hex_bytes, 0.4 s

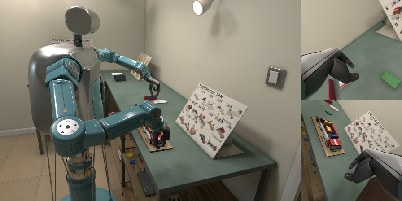R 62 487 757, 0 100 0, 66 0 75, 8, tips 16 30 124, 15 63 125, 7 44 75. L 50 481 1435, 5 99 -13, -93 0 -37, 12, tips 15 -28 124, 15 -65 126, 6 -44 74. Base. Camera 600, 1 35 94, 100 -4 0

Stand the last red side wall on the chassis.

7FB7FA7FF800800800EA780080080080080080080080080067C72F7D188E86147DE19800800800800800800800800800800800800
